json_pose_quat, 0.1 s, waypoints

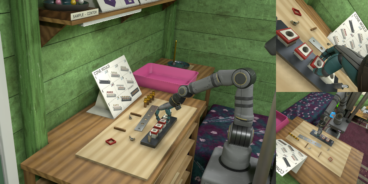R 471 -83 67, -1 1 -100, 100 2 -1, 34, tips 13 14 104, 18 61 105, 4 61 105. Base. Camera -1 1325 854, 38 -84 -39, -90 -43 5
{"arm": {"position": [0.471, -0.083, 0.067], "rotation": [0.005, -0.700, -0.714, 0.000], "gripper": 0.034, "thumb": [0.013, 0.014, 0.104], "index": [0.018, 0.061, 0.105], "middle": [0.004, 0.061, 0.105]}, "base": [0.000, 0.000, 0.000]}

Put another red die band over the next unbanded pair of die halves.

{"arm": {"rotation": [0.005, -0.701, -0.713, 0.000], "gripper": 0.037, "thumb": [0.013, 0.012, 0.105], "index": [0.018, 0.062, 0.105], "middle": [0.004, 0.062, 0.105]}}
